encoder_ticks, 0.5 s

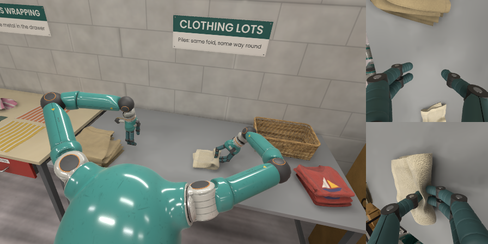R joints 95 80 -69 81 -54 71 -73, 575 -273 36, 1 56 -83, -3 -83 -56, 3, tips 0 -15 146, 12 5 145, -12 6 145. L joints 141 79 -92 124 -80 80 74, 469 174 157, 25 0 -97, 97 0 25, 54, tips 0 36 145, 12 -35 147, -12 -35 147. Torso joints 360. Base. Camera -377 -259 828, 84 18 -52, 23 -97 4
3125,2961,1268,2968,1436,2857,1223,3,0,-15,146,12,5,145,-12,6,145,3652,2943,998,3461,1138,2960,2894,54,0,36,145,12,-35,147,-12,-35,147,360,0,0,2048

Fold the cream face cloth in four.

3168,2961,1267,2996,1405,2874,1290,0,0,13,130,12,-12,136,-12,-12,136,3652,2943,999,3461,1138,2960,2894,54,0,36,145,12,-35,147,-12,-35,147,360,0,0,2048
